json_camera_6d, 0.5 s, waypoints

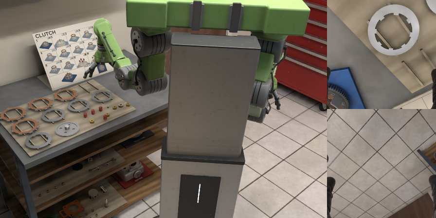R 455 -23 1671, -3 83 55, -100 -6 3, 126, tips 18 -74 147, 18 74 147, -18 74 147, -18 -74 147. L -282 -155 1768, -3 83 56, -100 -1 -3, 126, tips 18 98 131, 18 -104 128, -18 -78 145, -18 78 145. Base. Camera 976, 3 -83 -55
{"right": {"position": [0.455, -0.023, 1.671], "rotation": [-0.059, 0.549, -0.834, -0.998, -0.059, 0.032], "gripper": 0.126, "thumb": [0.018, -0.074, 0.147], "index": [0.018, 0.074, 0.147], "middle": [-0.018, 0.074, 0.147], "ring": [-0.018, -0.074, 0.147]}, "left": {"position": [-0.282, -0.155, 1.768], "rotation": [0.016, 0.557, -0.830, -1.000, -0.012, -0.028], "gripper": 0.126, "thumb": [0.018, 0.098, 0.131], "index": [0.018, -0.104, 0.128], "middle": [-0.018, -0.078, 0.145], "ring": [-0.018, 0.078, 0.145]}, "base": [0.000, 0.000, 0.000]}

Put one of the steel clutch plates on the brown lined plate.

{"right": {"position": [0.454, -0.023, 1.671], "rotation": [-0.059, 0.549, -0.834, -0.998, -0.060, 0.032], "gripper": 0.126, "thumb": [0.018, -0.074, 0.147], "index": [0.018, 0.074, 0.147], "middle": [-0.018, 0.074, 0.147], "ring": [-0.018, -0.074, 0.147]}, "left": {"position": [-0.311, -0.093, 1.772], "rotation": [-0.032, 0.544, -0.839, -0.999, -0.042, 0.011], "gripper": 0.126, "thumb": [0.018, 0.098, 0.131], "index": [0.018, -0.105, 0.126], "middle": [-0.018, -0.079, 0.145], "ring": [-0.018, 0.079, 0.145]}, "base": [0.000, 0.000, 0.000]}
